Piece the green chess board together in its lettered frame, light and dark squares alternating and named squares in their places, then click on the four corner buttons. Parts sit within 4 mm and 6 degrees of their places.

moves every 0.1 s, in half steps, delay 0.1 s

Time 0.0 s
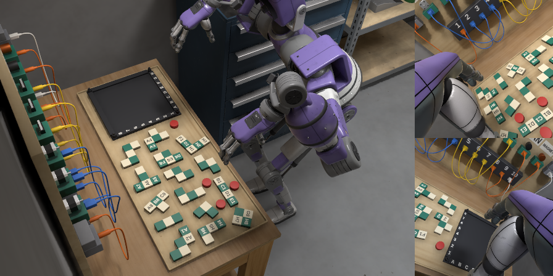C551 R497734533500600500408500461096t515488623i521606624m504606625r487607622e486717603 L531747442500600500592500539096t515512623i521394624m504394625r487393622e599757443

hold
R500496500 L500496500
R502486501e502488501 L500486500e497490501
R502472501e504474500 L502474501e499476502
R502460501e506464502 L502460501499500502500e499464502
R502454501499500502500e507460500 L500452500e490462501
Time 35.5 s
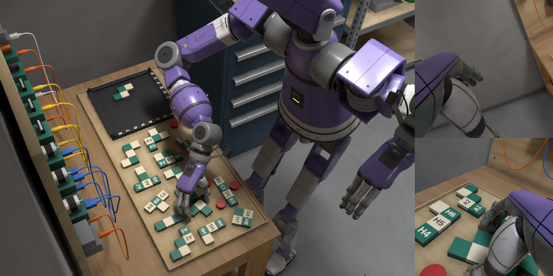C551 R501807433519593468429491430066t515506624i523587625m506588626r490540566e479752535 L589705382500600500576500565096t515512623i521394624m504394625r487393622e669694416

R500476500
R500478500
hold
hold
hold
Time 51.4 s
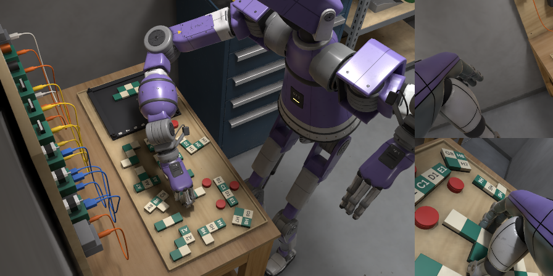C551 R490809444500600499549499413053t515512625i524580625m506580625r490540566e472737534 L589705382500600500576500565096t515512623i521394624m504394625r487393622e669694416

Rt501517498i499496500m500496499r500500497
hold
Rt501516498i499492499m500492498r500500497
Ri500491499r500500497
hold
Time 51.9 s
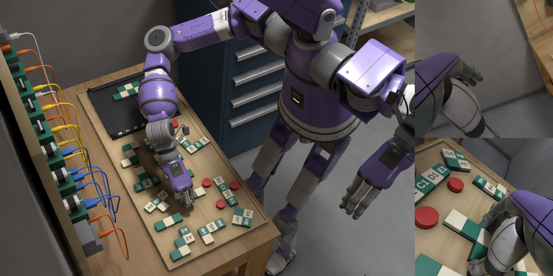C551 R490809444500600499549499413051t515514624i524580626m506580625r490540561e472737534 L589705382500600500576500565096t515512623i521394624m504394625r487393622e669694416

Rr500501497
hold
R500498500
R500492500r500501498
R500482500
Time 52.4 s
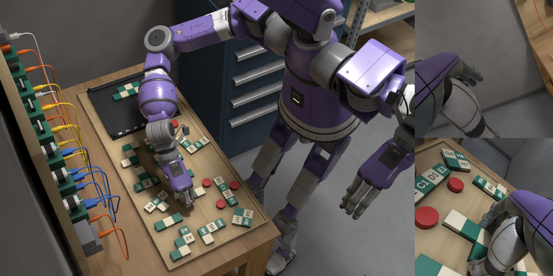C551 R490808444500600499549499413051t515514624i524580626m507580625r490541558e472737534 L589705382500600500576500565096t515512623i521394624m504394625r487393622e669694416

R500470500
R500466500r500501499e492478503
R500470500
R500482498
hold
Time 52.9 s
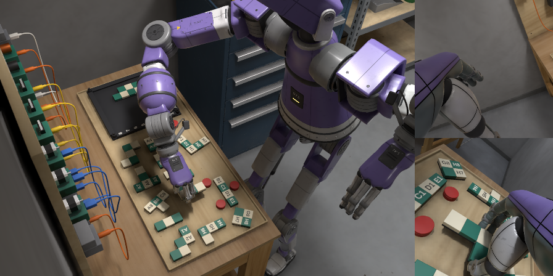C551 R490801444500600499549499413051t515514624i524580626m507580625r490543556e470733535 L589705382500600500576500565096t515512623i521394624m504394625r487393622e669694416

R500498500
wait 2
R496496512500494500500
R490494529500488500500
R478490560500476500500
R469488585500464500500
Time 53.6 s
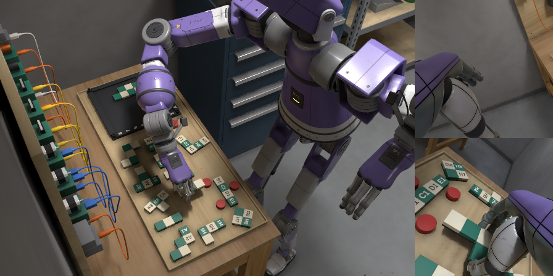C551 R488800448500600499554499416051t515514624i524580626m507580625r490543556e470732540 L589705382500600500576500565096t515512623i521394624m504394625r487393622e669694416

R460488606500456498500
R456492621502450498500
R455494627502448498500e508478562
R455498629502446498500e509476554
R453500627502446500500e510480548
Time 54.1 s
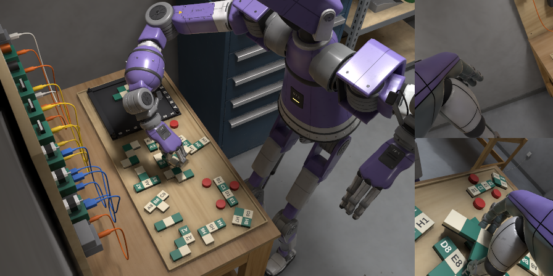C551 R479797475501600499582499442051t515514624i524580626m507580625r490543556e472729555 L589705382500600500576500565096t515512623i521394624m504394625r487393622e669694416

R452502631502444500500e510484544
R452502631504446499500e509484538
R453500629504446499500t502515498
R453500629504446501500
R453500627504448501500
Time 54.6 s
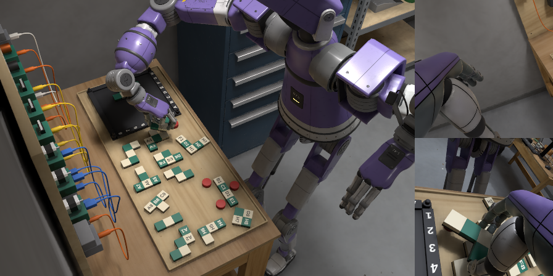C551 R466797512501600500600499493051t516514624i524580626m507580625r490543556e475723568 L589705382500600500576500565096t515512623i521394624m504394625r487393622e669694416

R455502629504448501500
R455504627502448500500
R458510616502452500500
R462514600504456501500
R474518571504468503500
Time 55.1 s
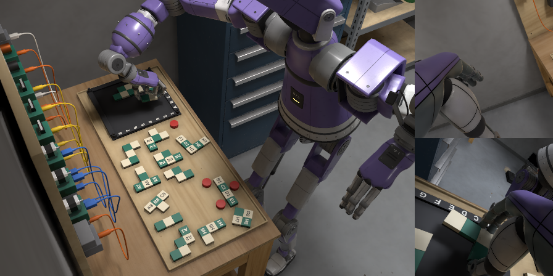C551 R455798544501600501593499537051t516514624i524580626m507580625r490543556e479721576 L589705383500600500576500565096t515512623i521394624m504394625r487393622e669694416

R484520546504480503500
R491518523
R497512508
hold
hold
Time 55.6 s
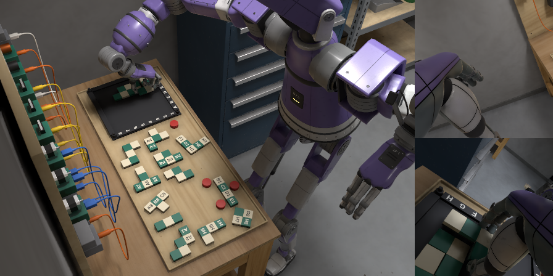C551 R451802553500600503588499548051t516514624i524580626m507580625r490543556e480721577 L589705382500600500576500565096t515512623i521394624m504394625r487393622e669694416

hold
R500502498500498500500
R500506498
R500508498498498500500
R500510500
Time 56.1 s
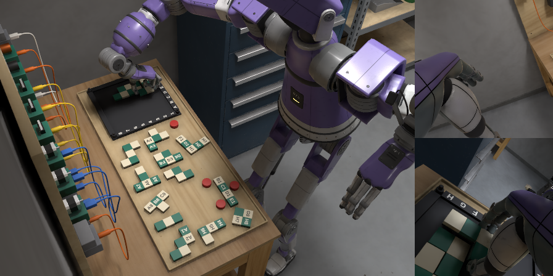C551 R452804552500600502587499549051t516514624i524580626m507580625r490543556e480722576 L589705382500600500576500565096t515512623i521394624m504394625r487393622e669694416

R500510500
R500512500e495498493
R500512500
R498510502
R500506502
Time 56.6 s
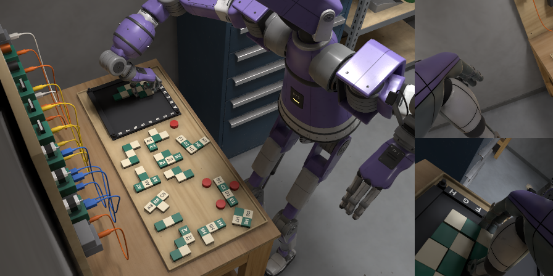C551 R451806552500600502587499549051t516514624i524580626m507580625r490543556e479722575 L589705382500600500576500565096t515512623i521394624m504394625r487393622e669695416

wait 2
Rt500511499i499494499m500494499
Rt500504500i500498500m500498500
Rt500499500i500501500m500501500
Rt500499500i500502500
Rt500499500i500502500m500502500
Rt500498500i500503500m500503500
Rt500495500i500504500m500505500r500499501
Rt499495500m500503500r500499505
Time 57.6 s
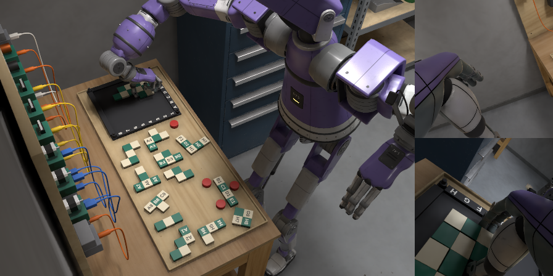C551 R451807552500600502587499549058t516510625i524584626m507584625r490543556e479722575 L589705382500600500576500565096t515512623i521394624m504394625r487393622e669695416

Rr500499505
Rt499500500r500499505
Rr500499505
Rr500499504
Rr500499503
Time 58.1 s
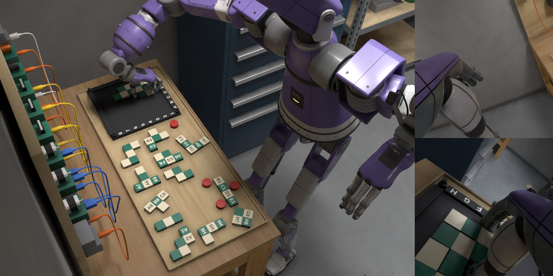C551 R451807552500600502587499549062t515508625i524585625m507585625r490541565e479722575 L589705382500600500576500565096t515512623i521394624m504394625r487393622e669695416

R500496500
R500490500
R500484500
R500480500
R500486500
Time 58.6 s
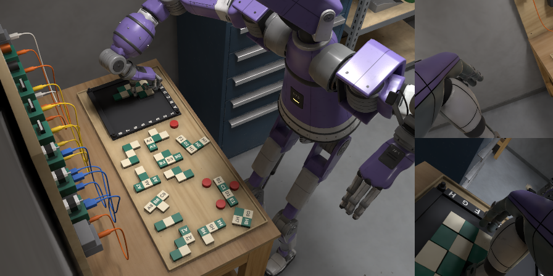C551 R451804552500600502587499549062t515508625i524585625m507585625r490540566e479721576 L589705382500600500576500565096t515512623i521394624m504394625r487393622e669695416

hold
hold
hold
R498494500t500494500i500506500m499507500
R498488498500504500500t500488500i500512500m499512500
R499480492500516500500t500487500i500512500m500513500
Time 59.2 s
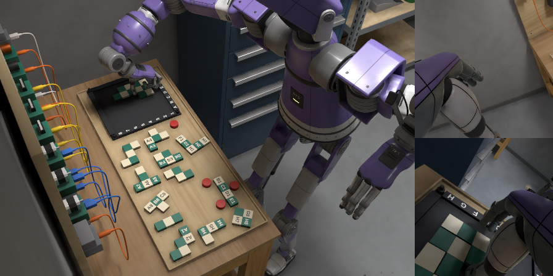C551 R451802552500600502587499548074t515503625i524592626m506591625r490540566e479720577 L589705382500600500576500565096t515512623i521394624m504394625r487393622e669695416

R500478486500530500500m500508500
R499480478500546500500
R498486469500560500500
R497492463500570500500
R497498463498572500500
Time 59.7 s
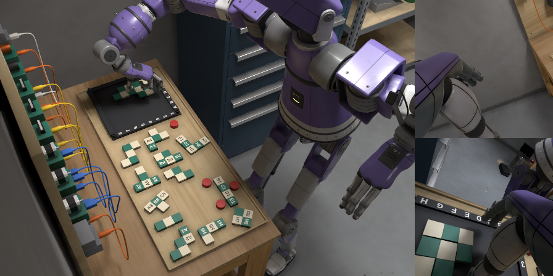C551 R451797546501600502600499506090t515494625i524599625m506599625r490540566e479720577 L589705382500600500576500565096t515512623i521394624m504394625r487393622e669695416

R495500463498574500500
R497500463498572500500
R497500463500574500500
R497500463500574500500
R497498463498574502500
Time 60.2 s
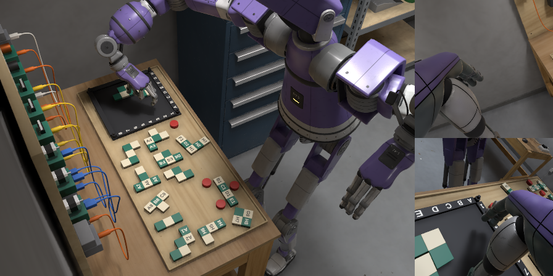C551 R450797537502600502585499447090t515494625i524599626m506599625r490540566e481720580 L589705382500600500576500565096t515512623i521394624m504394625r487393622e669695416

R499500466498572502500
R497500463498574502500
R497500461498574500500
R497500463498574502500
R499500464500574502500
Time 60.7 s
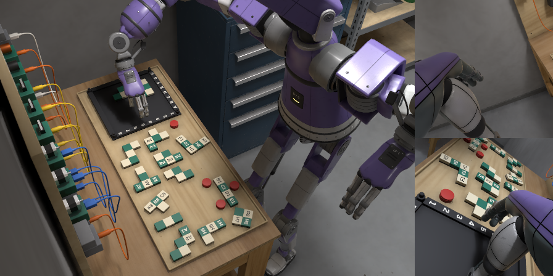C551 R449797526502600500526499404090t515494625i524599626m506599625r490540566e488714589 L589705382500600500576500565096t515512623i521394624m504394625r487393622e669695416

R499500464500572502500
R499500464500572502500
R500500468500560502500
R499498474498550502500
R499498474498546500500
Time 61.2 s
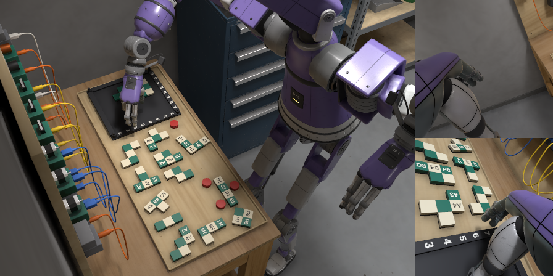C551 R448798518501600500473500404090t515494625i524599626m506599625r490540566e491711592 L589705382500600500576500565096t515512623i521394624m504394625r487393622e669695416

R501500476500544500500
R499500476500544500500
R499500476500546500500
R497500473500550500500
R496500469500562502500
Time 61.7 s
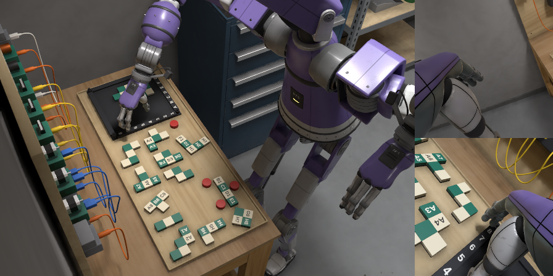C551 R448798511501600500432501426090t515494625i524599626m506599625r490540566e489713590 L589705382500600500576500565096t515512623i521394624m504394625r487393622e669695416

R495498463500570502500e471526464
R495498461500574502500
R493496461500576502500
R499504464500576500500
R497500461502574500500
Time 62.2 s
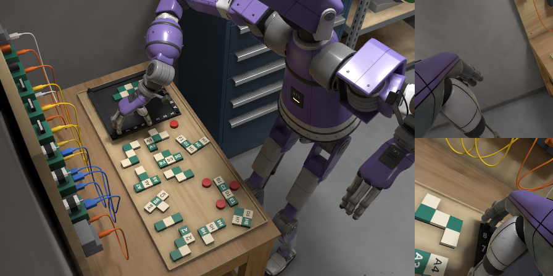C551 R447797502500600499403500477090t515494625i524599626m506599625r490540566e482720580 L589705382500600500576500565096t515512623i521394624m504394625r487393622e669694416

R499502464502574498500
R499502462502574498500e468542405
R497502461502574500500e475538402
R497504463502574500500e483538401
R499510462502576498500e491538400
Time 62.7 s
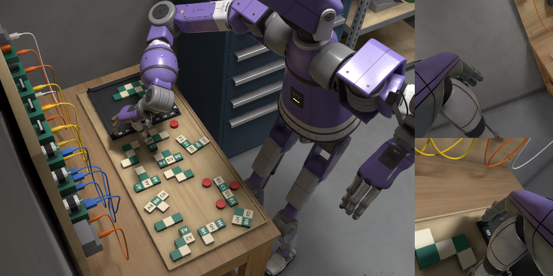C551 R446797491499600499413500549090t515494625i524599626m506599625r490540566e473734553 L589705382500600500576500565096t515512623i521394624m504394625r487393622e669694416

R499514464502572498500e498534407
R498514467500562498500
R499514474500550498500
R500512484500534500500
R499508490502518500500
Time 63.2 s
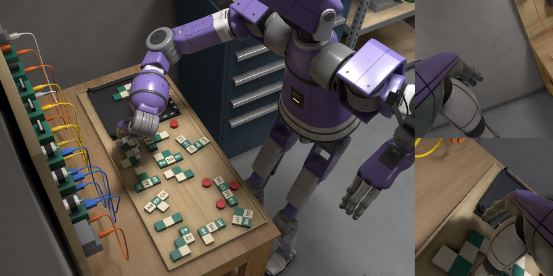C551 R445801484500600500448500586090t515494625i524599626m506599625r490540566e474741534 L589705382500600500576500565096t515512623i521394624m504394625r487393622e669694416

hold
R500500500500502500500
hold
hold
R500512498
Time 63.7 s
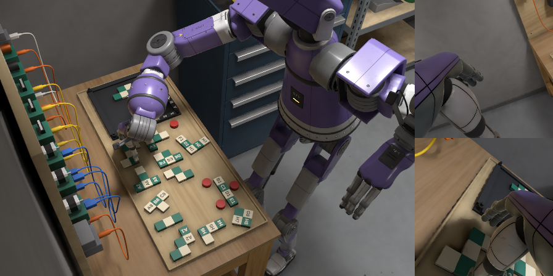C551 R445801483500600500452500587090t515494625i524599626m506599625r490540566e474741533 L589705383500600500576500565096t515512623i521394624m504394625r487393622e669694416

R500522498502500502500
R500526500
R500524500
R500520500
R498516500
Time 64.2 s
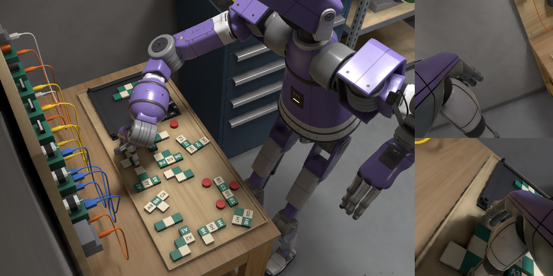C551 R445807483499600501452499588090t515494625i524599626m506599625r490540566e475744531 L589705382500600500576500565096t515512623i521394624m504394625r487393622e669694416

R500510500
hold
R500500500
hold
Rt500502500i500498500m500497500
Rt500507500i500495500m500495500
Rt500509500m500495500
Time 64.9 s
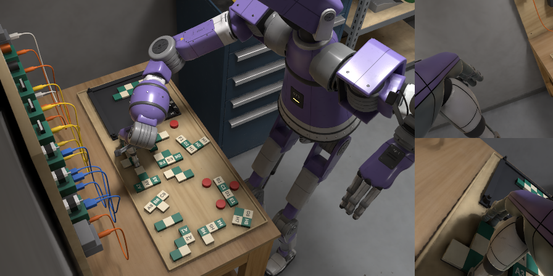C551 R445808483499600501452499587087t515495625i524597626m506598625r490540566e475745531 L589705382500600500576500565096t515512623i521394624m504394625r487393622e669694416

Rt500503500i500496500m500495500
Rt500499500i500499500m500499500
Rt500505501i499497501m500497500r500500499
Rt500513501i499495501m500495500r500500497
Rt500516501i499494501m500494500
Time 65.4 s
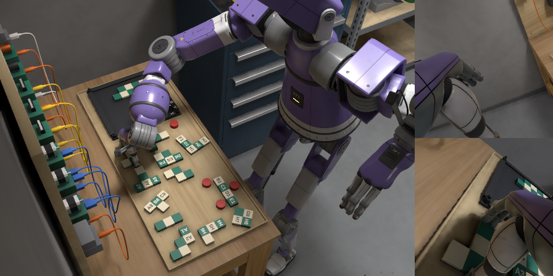C551 R445808483499600501452499587081t515499625i524594626m506594625r490540565e475745531 L589705382500600500576500565096t515512623i521394624m504394625r487393622e669694416

Ri500493501m500493500r500500497
Rr500500497
Rt501513501
Rr500500497
hold
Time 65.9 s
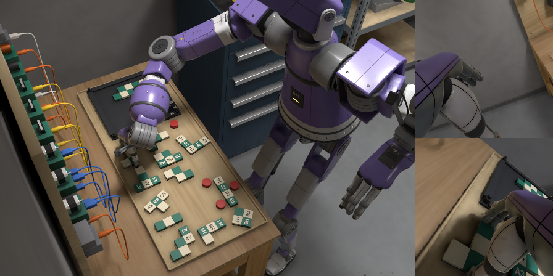C551 R445808483499600501452499587079t515500625i524594626m506594625r490540560e475745531 L589705382500600500576500565096t515512623i521394624m504394625r487393622e669694416

Rr500501497
R500494500
R500488500
R500476500m500493500r500501499
R500468500
R500468500
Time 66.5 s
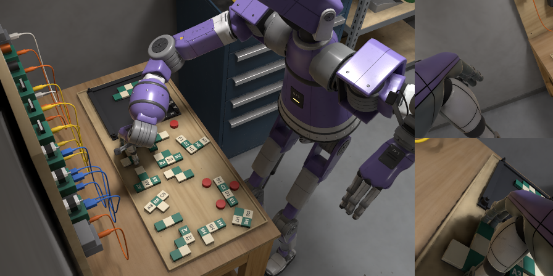C551 R445805483499600501451499587079t515500625i524594626m506594625r490541557e475743532 L589705382500600500576500565096t515512623i521394624m504394625r487393622e669694416

R500474500r500501499
R500484500
Re496492501
hold
hold
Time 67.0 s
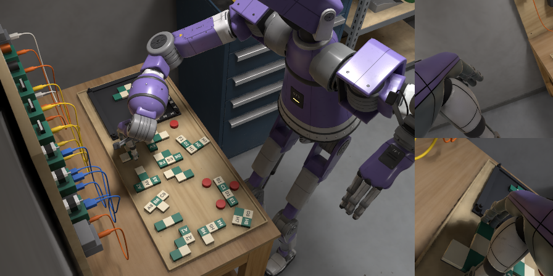C551 R445800483499600501452499587079t515500625i524594626m506594625r490543556e474741532 L589705382500600500576500565096t515512623i521394624m504394625r487393622e669694416

R501496510500492500500
R503494523500484500500
R504490545500468500500
R506488563500454500500
R507490582500440500500
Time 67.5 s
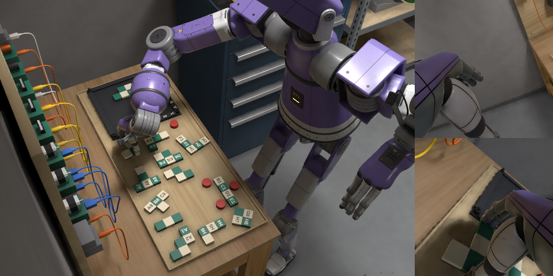C551 R446799490499600501437499578079t515500625i524594626m506594625r490543556e473738546 L589705382500600500576500565096t515512623i521394624m504394625r487393622e669694416

R510494590500434500500
R510494594500430500500
R511498598500428498500
R511500598500428498500
R511500598500428498500
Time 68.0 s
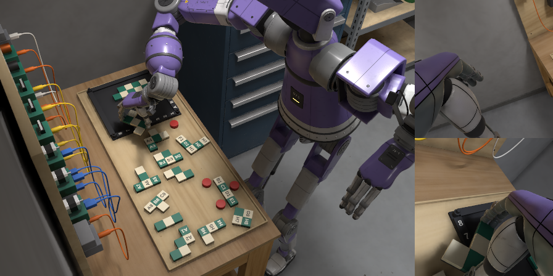C551 R449797514499600500404499526079t515500625i524594626m506594625r490543556e483722581 L589705382500600500576500565096t515512623i521394624m504394625r487393622e669694416

R510500594498430500500
R508502594498430500500
R507508586498436500500e567428555
R506512575500446500500
R505516555500462500500
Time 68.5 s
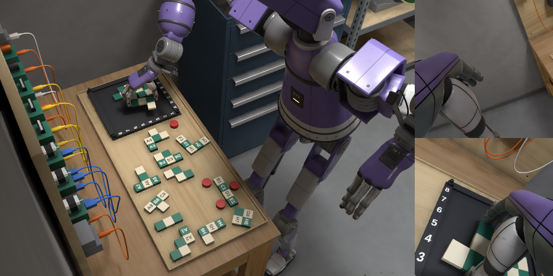C551 R451799537499600500406499466079t515500625i524594626m506594625r490543556e500702599 L589705383500600500576500565096t515512623i521394624m504394625r487393622e670694416

R503520537500476498500
R500516514498490498500
R499512504
R498506500
hold
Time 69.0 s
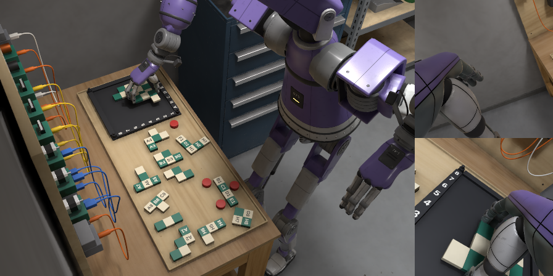C551 R452802544500600499413500451079t515500625i524594626m506594625r490543556e502700600 L589705382500600500576500565096t515512623i521394624m504394625r487393622e669694416

hold
hold
R500502500500500502500
R500504500
R500506498
R500510500
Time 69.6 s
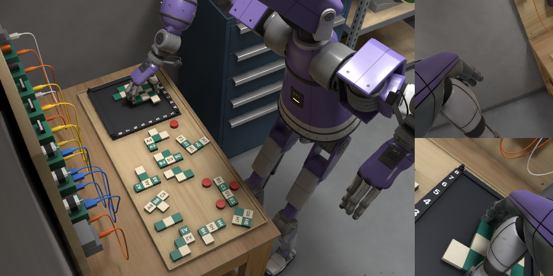C551 R452803544499600499412499452079t515500625i524594626m506594625r490543556e501701600 L589705382500600500576500565096t515512623i521394624m504394625r487393622e669694416

R500512500
R500512500
R498510502
R499510504
hold
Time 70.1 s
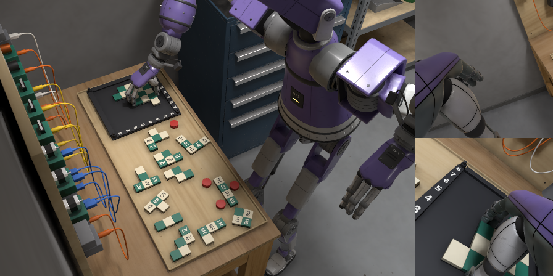C551 R452806544499600499412499452079t515500625i524594626m506594625r490543556e500703599 L589705382500600500576500565096t515512623i521394624m504394625r487393622e669694416

hold
R500502500
hold
Rt500511501i500495500m500495500
Rt500504500i500498500m500498500
Rt500499500i500501500m500501500
Rt500499500i500501500m500501500
Rt500498500i500502500m500502500
Ri500502500m500502500
hold
Rt500499500m500503500r500499503
Rt500498500i500501500r500499505
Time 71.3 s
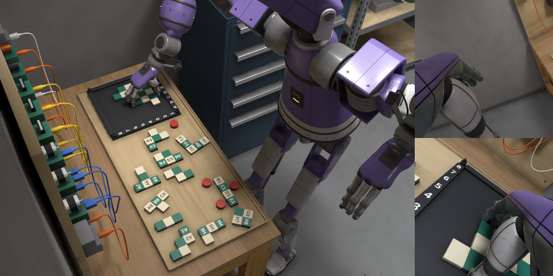C551 R452807544499600499412499452085t515497625i524597626m506597625r490543556e500703599 L589705382500600500576500565096t515512623i521394624m504394625r487393622e669694416

Rr500499505
Ri500501500r500499506
R500496500t500499500r500499505
R500490500r500499504
R500484500
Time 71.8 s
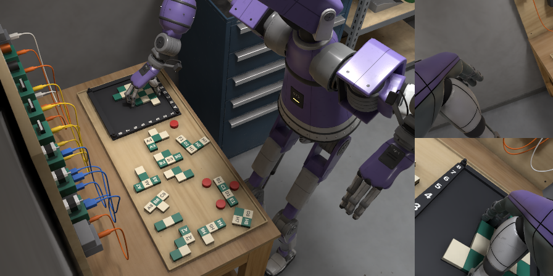C551 R452806544499600499412499452089t515495625i524599626m506599625r490541564e500703599 L589705382500600500576500565096t515512623i521394624m504394625r487393622e669694416

R500480500
Ri499501500
hold
R500500500
hold
